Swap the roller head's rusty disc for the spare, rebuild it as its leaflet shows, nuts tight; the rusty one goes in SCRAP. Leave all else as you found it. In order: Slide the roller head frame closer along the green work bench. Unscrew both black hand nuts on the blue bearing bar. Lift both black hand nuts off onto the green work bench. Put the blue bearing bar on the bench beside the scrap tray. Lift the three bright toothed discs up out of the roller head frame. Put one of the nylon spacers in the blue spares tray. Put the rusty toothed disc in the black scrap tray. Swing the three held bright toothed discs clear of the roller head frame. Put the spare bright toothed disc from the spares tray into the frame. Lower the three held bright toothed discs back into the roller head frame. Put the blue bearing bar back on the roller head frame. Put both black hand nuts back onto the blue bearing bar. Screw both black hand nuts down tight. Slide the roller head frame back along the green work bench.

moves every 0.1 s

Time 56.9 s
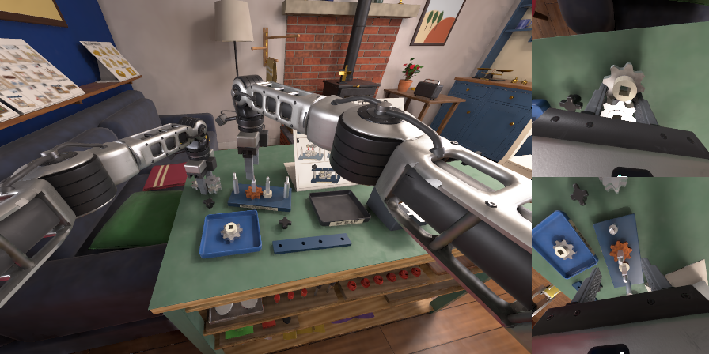C537 R488576360500600500513500599070e530526302 L445602371500600500513500599044e425542302 E499536

R500533501
R500539500
R500536499
R500533500
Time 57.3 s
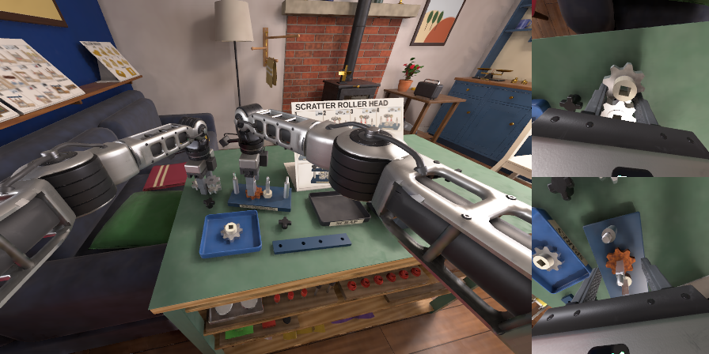C537 R488593360500600500513500599070e531534303 L445602371500600500513500599044e425542302 E499536

R500528500501500500500
R500516500
hold
hold
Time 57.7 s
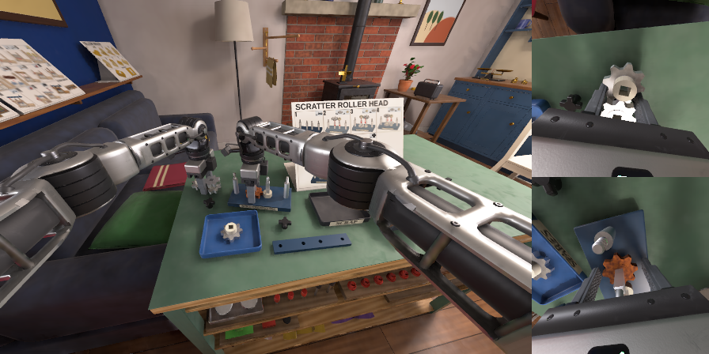C537 R488599360500600500513500599070e531538303 L445602371500600500513500599044e425542302 E499536

R500499499500500500471
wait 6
R500499500
hold
hold
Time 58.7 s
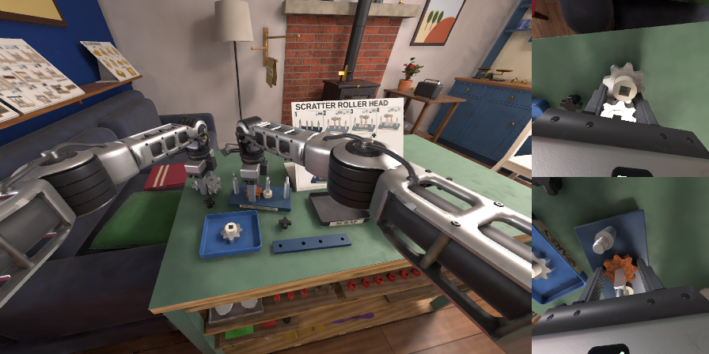C537 R488599360500600500513500599057e532538303 L445602371500600500513500599044e425542302 E499536

R500485500
R500472500
R500467500
R500468500
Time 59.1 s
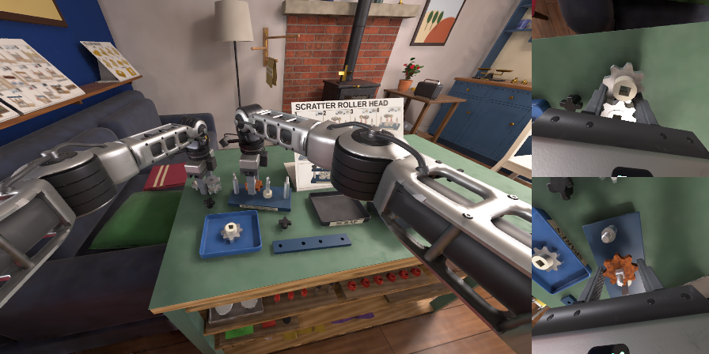C537 R488590360500600500513500599057e532533303 L445602371500600500513500599044e425542302 E499536

R500468500
R503470499
R516478496
R532485493
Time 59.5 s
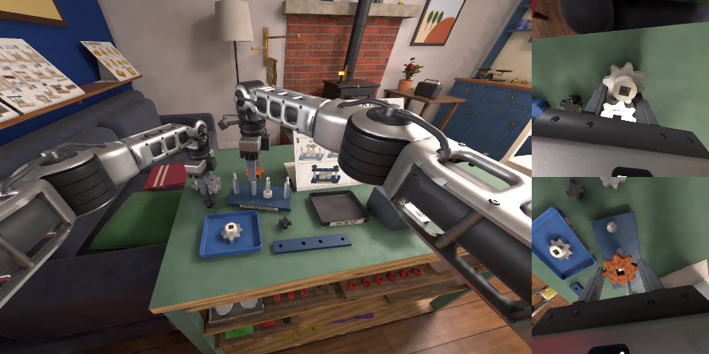C537 R491578360500600501513499599057e537526304 L446602371500600500513500599044e425542302 E499536

R544492491
R549496490
R551499489
R552500489
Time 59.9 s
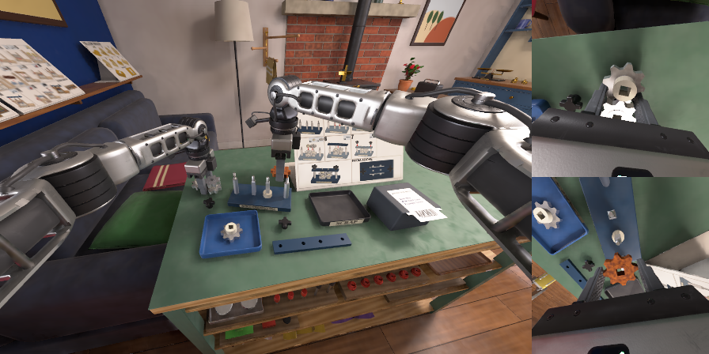C537 R508576356500600501513499599057e563524305 L445602371500600500513500599044e425542302 E499536

R553502489
R553504489
R551510489
R548517490
